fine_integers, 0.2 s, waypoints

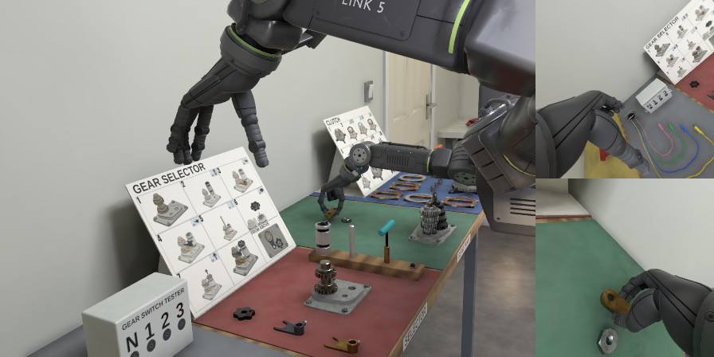R 627 -421 35, 0 0 -100, 100 6 0, 23, tips 13 23 104, 20 58 105, 6 58 105, -8 33 50, -18 33 45. L 349 450 396, 0 0 -100, -100 0 0, 81, tips 13 10 103, 18 -89 104, 3 -90 105, -11 -90 102, -24 -88 86. Base. Camera -10 921 514, 52 -82 -24, -85 -53 -6
62703,-42058,3472,21526,22841,6,2269,1309,2285,10400,2001,5802,10506,567,5826,10469,-801,3335,4993,-1764,3297,4508,34864,44979,39614,22176,-22198,-1,8060,1261,1036,10329,1774,-8905,10425,334,-8955,10524,-1056,-9011,10210,-2368,-8788,8574,0,0,0

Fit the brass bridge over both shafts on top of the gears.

55537,-42209,6832,21660,22734,-7,776,1498,4219,9733,1862,4655,10203,509,4773,10080,-809,3347,4917,-1760,3296,4369,34712,44940,39666,22189,-22208,20,8060,1261,1036,10330,1774,-8905,10425,334,-8955,10524,-1056,-9011,10210,-2368,-8788,8574,8,-5,1
